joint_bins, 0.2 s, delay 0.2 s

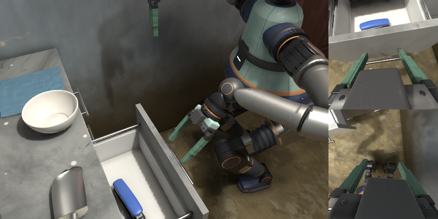R joints 122 1 -93 51 -63 108 -126, 474 -10 343, 0 0 -100, 0 -100 0, 80. L joints 122 83 -125 133 -130 70 -107, 446 362 142, 63 19 -75, 26 -97 -3, 80. Torso joints 94. Camera 558 836 780, -10 -71 -70, -99 14 0

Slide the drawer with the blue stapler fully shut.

128 128 128 127 128 128 128 255 111 122 143 114 125 120 130 255 128
